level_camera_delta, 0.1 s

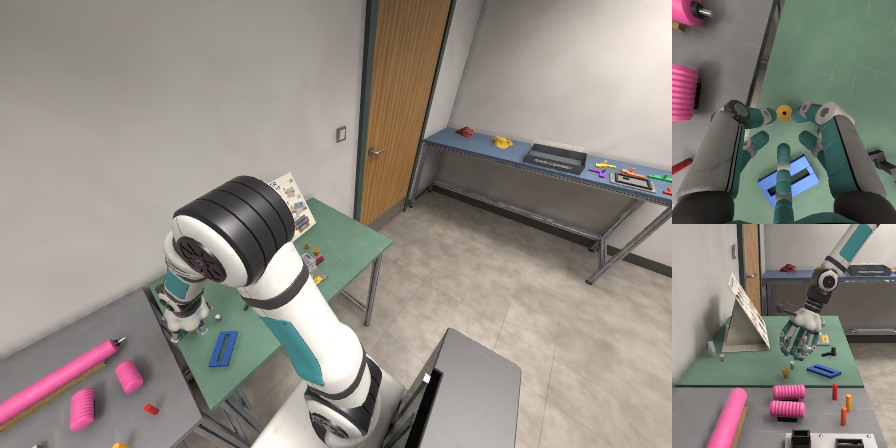R -459 685 357, -38 91 18, 92 35 18, 40, tips 0 -28 146, 27 -9 147, 17 22 146, -17 22 146, -27 -9 146. Base. Camera 771, 0 63 78, 100 0 0

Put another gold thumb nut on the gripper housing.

R492511504492500484501i500500500m500500500r500500500l500500500
